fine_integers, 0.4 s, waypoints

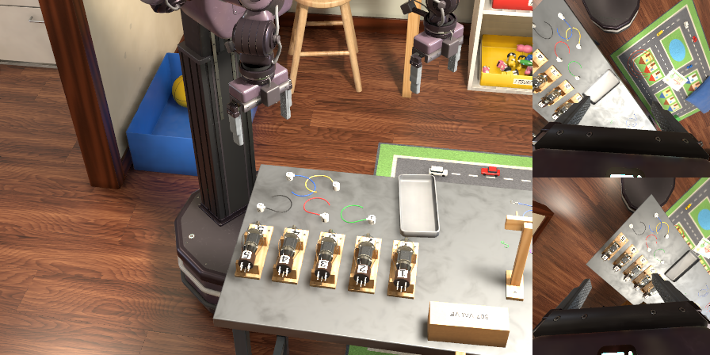R 536 -306 374, 1 0 -100, -1 100 0, 110. L 592 137 304, 0 0 -100, 0 100 0, 110. Camera 1541 -1025 1383, -59 43 -68, 62 78 -5
53571,-30619,37381,-100,31360,52,11000,59248,13686,30401,-8,-31402,-19,11000

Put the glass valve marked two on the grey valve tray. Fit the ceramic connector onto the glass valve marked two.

56506,-42307,29180,-2395,26860,229,11000,59240,13622,30372,-12,-31413,-12,11000
